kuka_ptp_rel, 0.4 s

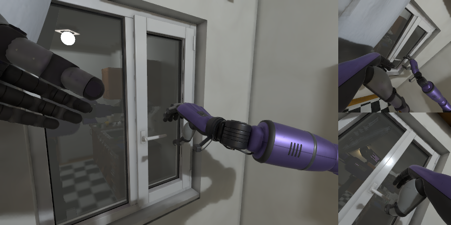R joints 78 86 -62 132 -161 47 -105, 778 -527 1523, 80 0 -59, 59 0 80, 96, tips 27 23 217, 36 147 220, 7 144 219, -21 144 213, -48 138 191. L joints 95 15 -33 125 79 -93 124, 432 -99 1726, -19 -86 -47, -98 14 14, 168, tips 26 19 216, 37 -182 218, 7 -183 219, -22 -184 213, -49 -181 180. Torso joints 644. Camera 114 -53 1741, 81 -56 -16, -56 -83 1

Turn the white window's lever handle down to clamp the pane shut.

R: PTP_REL {A1 -0.10, A2 -0.07, A3 -0.02, A4 -0.04, A5 -0.15, A6 0.01, A7 0.08}
R: GRIP(83.3)
R: SET_thumb({thumb_x 0.0, thumb_y 4.7, thumb_z 0.0})
R: SET_index({index_x -0.1, index_y -6.7, index_z 0.0})
R: SET_middle({middle_x 0.1, middle_y -6.2, middle_z 0.1})
R: SET_ring({ring_x 0.1, ring_y -6.2, ring_z 0.0})
R: SET_little({little_x 0.0, little_y -6.2, little_z 0.0})
